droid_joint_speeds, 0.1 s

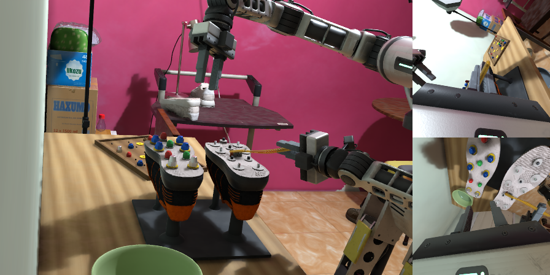R joints 104 16 -94 55 -66 72 -86, 605 -31 1136, 18 43 -88, -79 -47 -39, 40. L joints 23 44 -54 118 -95 11 -121, 403 -8 992, 42 -90 -9, -20 0 -98, 8. Torso joints 460. Base. Camera 920 1096 1350, -27 -92 -28, -96 24 12

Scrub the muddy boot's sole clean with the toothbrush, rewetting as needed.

[-0.01, -0.02, 0.00, -0.04, 0.00, 0.01, -0.02, 0.64, 0.02, 0.01, -0.05, 0.02, -0.17, -0.03, 0.18, 1.00, 0.001, 0.000, 0.000, 0.00]
